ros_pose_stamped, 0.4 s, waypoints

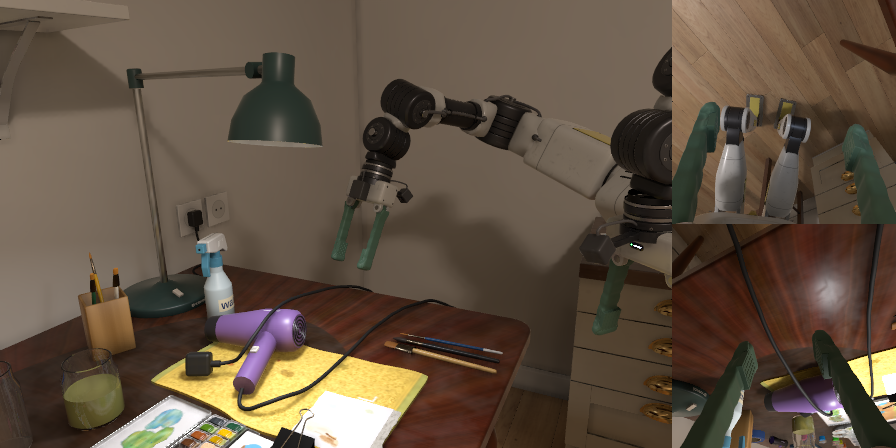R 687 -519 101, 38 17 -91, -48 88 -4, 58. L 458 -28 115, -9 0 -100, 0 -100 0, 124. Camera 946 408 441, -23 -94 -27, -97 25 -4
right_pose: {position: {x: 0.6874, y: -0.5188, z: 0.1011}, orientation: {x: -0.247, y: 0.946, z: 0.035, w: 0.208}}
right_gripper: {position: 0.0579}
left_pose: {position: {x: 0.4576, y: -0.0276, z: 0.1149}, orientation: {x: 0.999, y: 0.001, z: -0.045, w: 0.001}}
left_gripper: {position: 0.1240}

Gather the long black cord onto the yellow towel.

right_pose: {position: {x: 0.6423, y: -0.5902, z: 0.0843}, orientation: {x: -0.371, y: 0.922, z: 0.012, w: 0.107}}
right_gripper: {position: 0.0609}
left_pose: {position: {x: 0.4577, y: -0.0276, z: 0.1149}, orientation: {x: 0.999, y: 0.001, z: -0.045, w: 0.001}}
